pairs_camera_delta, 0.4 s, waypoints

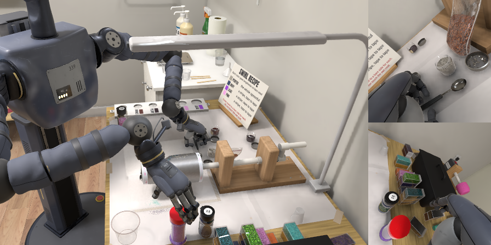R -25 211 797, -6 86 51, 86 30 -41, 96, tips 15 -12 123, 21 106 124, 4 106 125, -13 107 122, -28 104 102. L 54 102 1314, 0 83 56, -98 11 -16, 15, tips 17 -25 106, 17 -66 108, 6 -43 74, -10 -40 65, -21 -39 59. Base. Camera 811, 3 -83 -56

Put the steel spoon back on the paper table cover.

R: position x=+0 y=+0 z=+0 | L: position x=+1 y=-6 z=-4 rotation rx=+0.0 ry=+0.0 rz=-0.1 grip=-5 thumb thumb_x=+0 thumb_y=-3 thumb_z=-1 index index_x=+1 index_y=+4 index_z=-1 middle middle_x=+0 middle_y=+0 middle_z=-3 ring ring_x=+0 ring_y=+0 ring_z=-3 little little_x=+0 little_y=+0 little_z=-2 | base forward=+0 left=+0 turn_left=+0.0
